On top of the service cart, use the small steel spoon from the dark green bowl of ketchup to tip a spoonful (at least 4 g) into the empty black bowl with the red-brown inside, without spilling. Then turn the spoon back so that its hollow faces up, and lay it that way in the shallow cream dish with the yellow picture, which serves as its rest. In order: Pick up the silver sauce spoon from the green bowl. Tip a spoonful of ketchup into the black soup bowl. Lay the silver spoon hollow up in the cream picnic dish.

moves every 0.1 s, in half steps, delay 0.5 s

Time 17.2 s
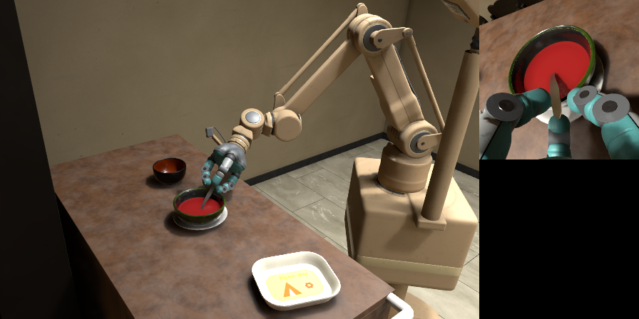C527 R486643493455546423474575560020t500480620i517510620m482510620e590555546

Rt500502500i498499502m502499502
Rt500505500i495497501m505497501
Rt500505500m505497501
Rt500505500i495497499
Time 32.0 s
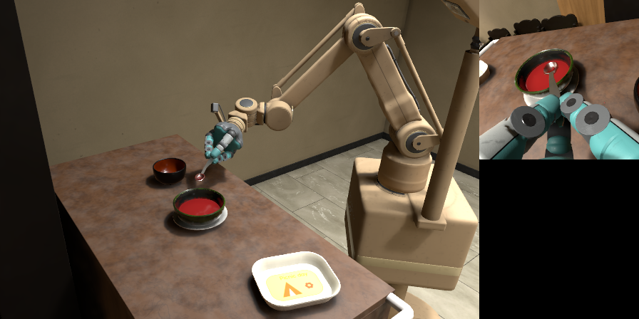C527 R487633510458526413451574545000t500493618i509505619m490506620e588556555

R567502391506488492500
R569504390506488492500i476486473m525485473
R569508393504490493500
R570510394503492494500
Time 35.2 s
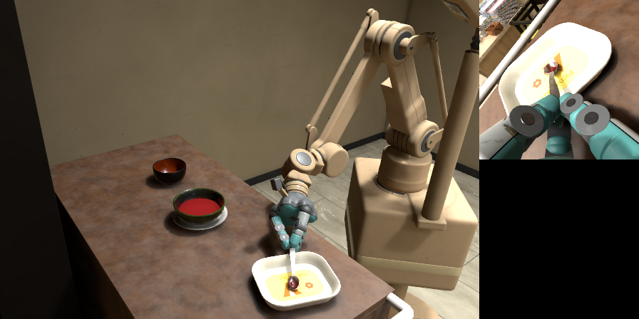C527 R532648438485538409453578541000t500492618i509505619m490506620e597555525

Rt500499499i503502498
Rt500496500i502501496m500500501
Rt500494499i505503498m497502502
Rt500489499i509505500m493504502
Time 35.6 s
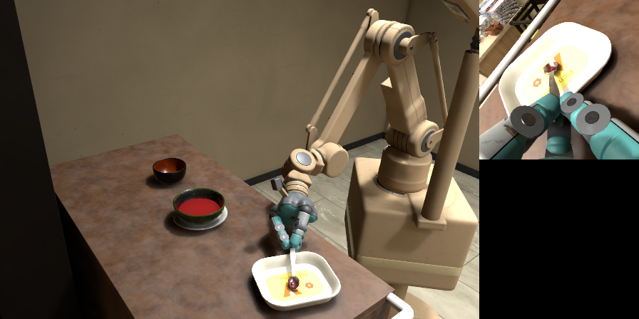C527 R532648438485538409453578541000t500491619i509505620m489506621e597555525

Rt500490500i509505502m492505498
Rt500494501i507504503m495503497
Rt500498502i503502503m497502497
hold
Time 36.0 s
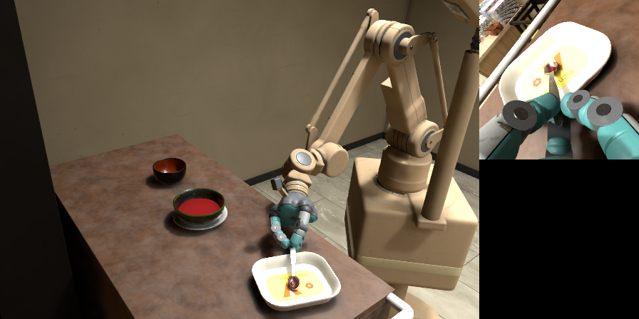C527 R532648438485538409453578541005t500489619i512507617m488507621e597555525

Ri499500501
Ri498499500
Ri498499500
Ri498499500
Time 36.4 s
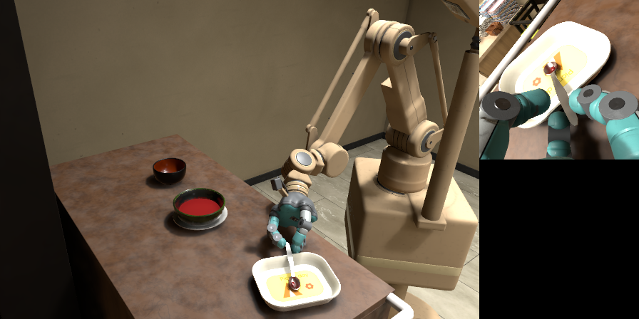C527 R532648438485538409453578541020t500479618i519511618m484509621e597555525

R500498503
R500496508
R501494516
R502490523
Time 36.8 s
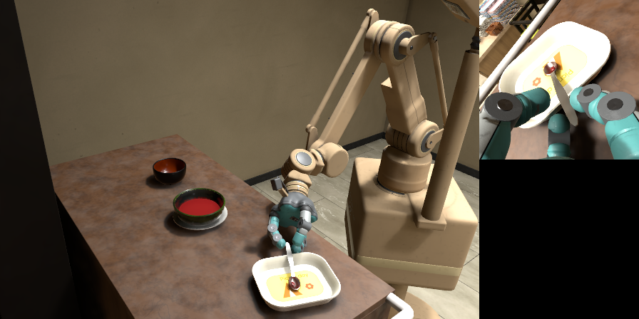C527 R532648438485538409453578541022t500479620i520511620m482511620e597555525

R504482527
R504472533
R504458533
R502444528
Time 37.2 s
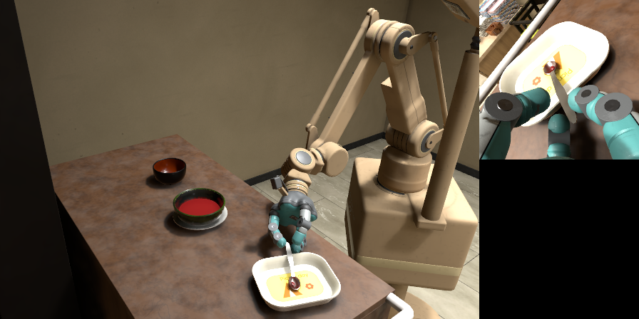C527 R532648439485538409453578541021t500479620i518511620m482511620e597555525

R502432523
R502424520
R501430516
R501440510
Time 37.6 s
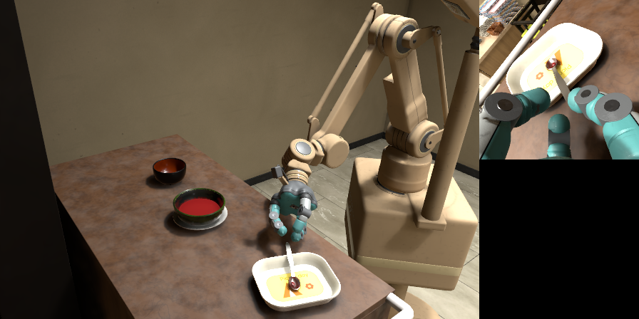C527 R532644444485538409453578541021t500479620i518510620m482511620e601552529

R501456504
R500472503
R499484501
hold
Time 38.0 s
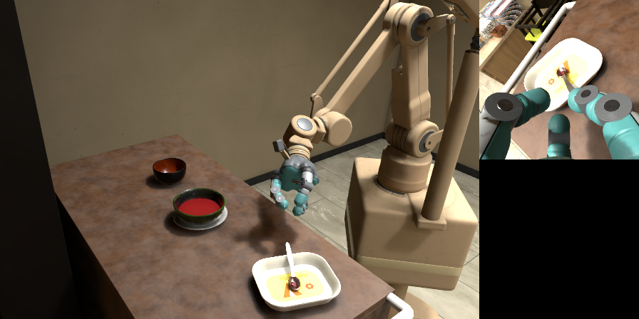C527 R533628450485539409453578541021t500479620i518510620m482511620e612546538

hold
hold
hold
hold
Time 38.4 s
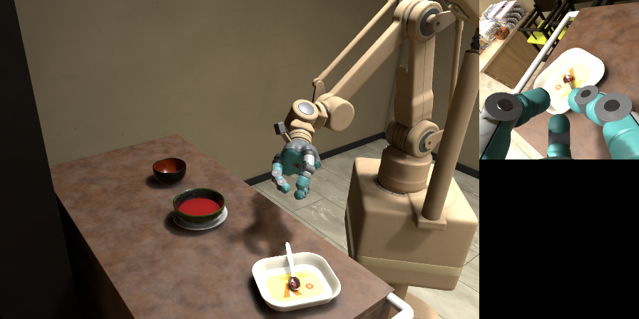C527 R533620451485539409453578541021t500479620i518510620m482511620e619543542

hold
hold
hold
hold
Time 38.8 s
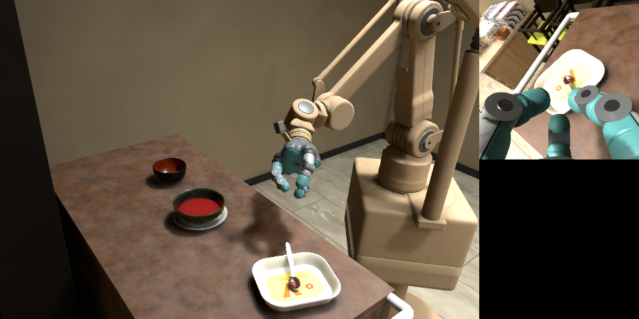C527 R533619451485538409453578541021t500479620i518510620m482511620e619543542

hold
hold
hold
hold
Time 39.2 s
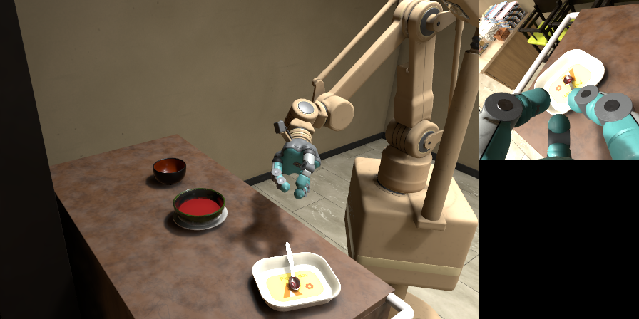C527 R533619451485538409453578541021t500479620i518510620m482511620e619543542

hold
hold
hold
hold
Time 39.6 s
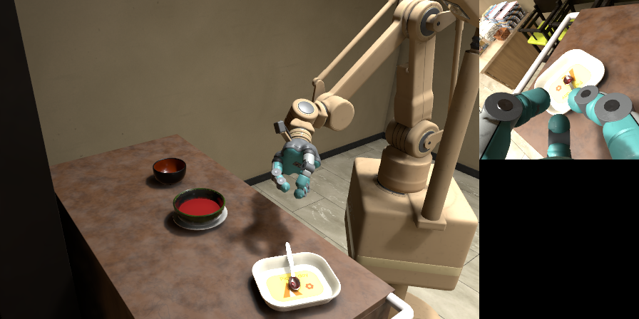C527 R533619451485538409453578541021t500479620i518510620m482511620e619543542

hold
hold
hold
hold
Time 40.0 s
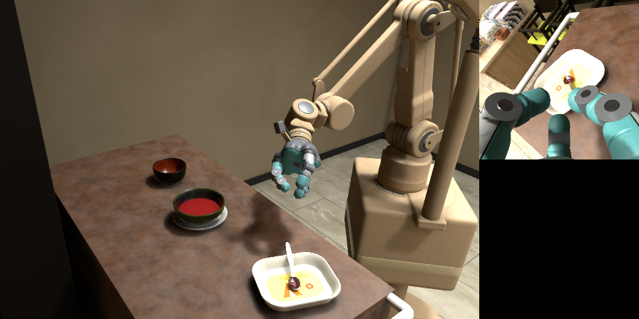C527 R533619451485538409453578541021t500479620i518510620m482511620e619543542

done
